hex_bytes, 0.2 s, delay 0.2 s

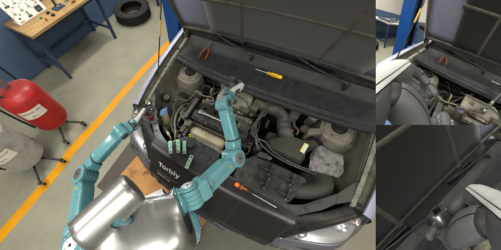R 211 786 731, -15 19 97, 99 7 13, 0, tips 9 54 117, 20 37 118, 6 46 61. L -221 839 521, 88 46 14, 12 6 -99, 18, tips 18 -24 107, 17 -70 108, 7 -43 74. Base. Camera 2006, -6 88 48, 100 7 0

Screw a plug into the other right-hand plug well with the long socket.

800800800800800800FEF800800800800800800800800800800800800800800800CF9800800800800800800800800800800800800
